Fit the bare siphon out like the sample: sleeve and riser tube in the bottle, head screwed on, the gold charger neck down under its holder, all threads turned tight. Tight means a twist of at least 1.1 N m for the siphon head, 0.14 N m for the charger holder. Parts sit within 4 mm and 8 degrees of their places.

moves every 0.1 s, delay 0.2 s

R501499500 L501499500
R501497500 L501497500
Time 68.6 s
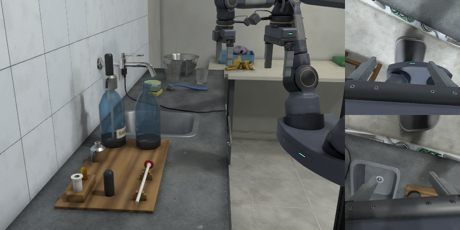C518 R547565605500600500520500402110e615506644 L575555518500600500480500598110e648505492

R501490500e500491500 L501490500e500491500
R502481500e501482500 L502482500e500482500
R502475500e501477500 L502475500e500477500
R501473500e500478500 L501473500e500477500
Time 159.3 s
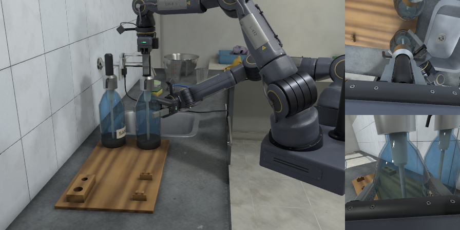C518 R470605572431503428428501569095e583572618 L474569576501600500527500596029e545504545

L501500500501561500500
L501500500501561500500
L501500500501562500500e494499491
L501500500501561500500
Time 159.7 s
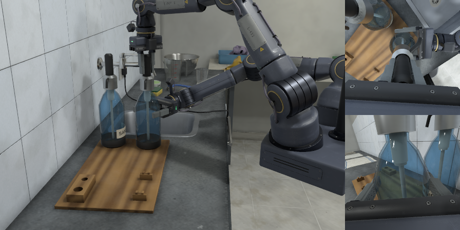C518 R470605572431502428428501569095e583572618 L474569576500600499592500540029e543502539

L501500500500562500500
L501500500501561500500
L501500500501562500500
L501500500500562500500
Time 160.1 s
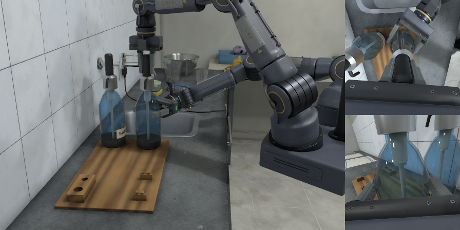C518 R470605572431502428428501569095e583572618 L474569576500600499589500454029e541502535

L501500500500562500500e494501492
L502500500501561500500
L502500500500557500500
L502499500500537500500
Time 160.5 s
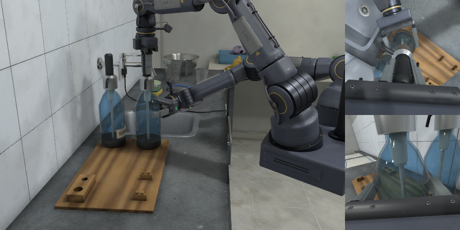C518 R470605572431502428428501569095e583572618 L474569576499600500520500402029e538501530

L501499500500517500500
hold
hold
R502506499501499500515 L501499500500501500521
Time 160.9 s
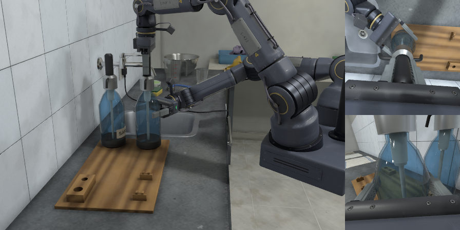C518 R470605572430503428428501570095e583572619 L475569576499600500488500401029e537502529

hold
hold
R502504499
hold
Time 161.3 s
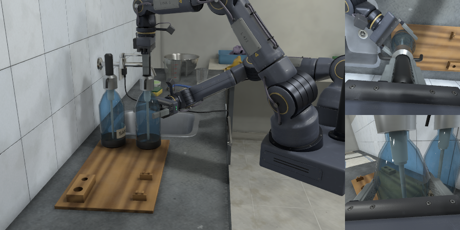C518 R470607572430503428428501570110e583572618 L474569576500600500488500401042e537502529

hold
R504498502 L502497500
R512499510 L502486500
R520498520 L502472500
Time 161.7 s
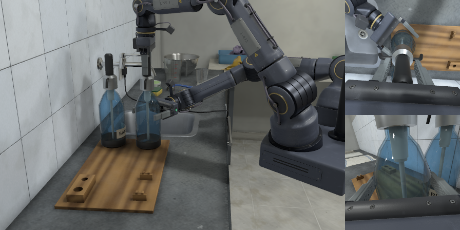C518 R471607572431503428428500569110e583572619 L474568576500600500487500401050e537502529

R526497527 L502462500
R529498529 L503459500
R530499532 L506464500
R529498533 L512472501
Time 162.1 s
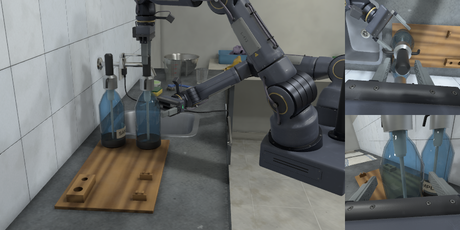C518 R478606580431503428428500569110e588569626 L474557576499600500487500401050e538501529

R528498537 L526483504
R526499538 L540494507e524482491
R521500531 L548502510e527481489
R514500521 L548506511
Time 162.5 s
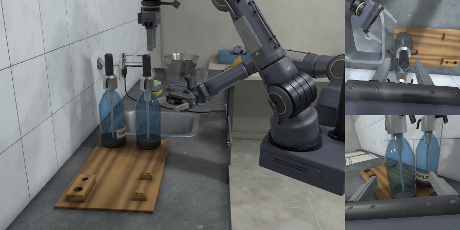C518 R491606597431503428428500569110e600565639 L484547578499600500487500401050e544497526

R507499511 L540507509
R503499503 L527506506
L514503503
hold
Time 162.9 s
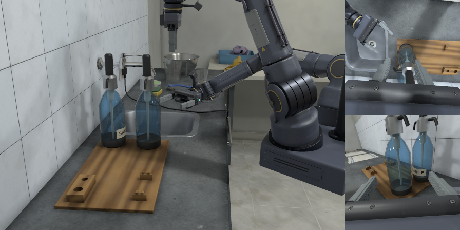C518 R495606603431503428428500569110e603565642 L499550582499600500487500401050e551492522

hold
hold
hold
hold
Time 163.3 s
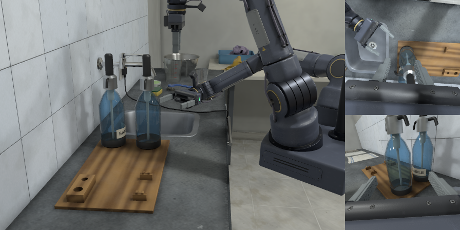C518 R495606603431503428428500569110e603565642 L501550582499600500487500401050e552491522

hold
hold
hold
hold
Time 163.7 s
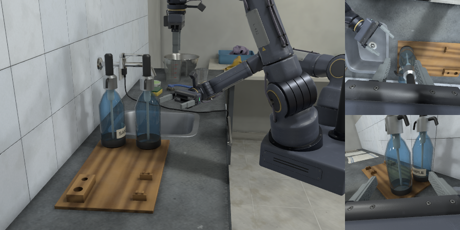C518 R495606603431503428428500569110e603565642 L501550582500600500487500401050e552491522

hold
hold
hold
hold
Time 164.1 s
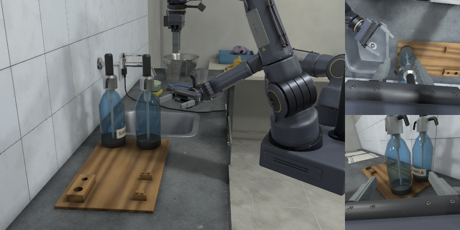C518 R495606603431503428428500569110e603565642 L501550582500600500487500401050e552491522

done
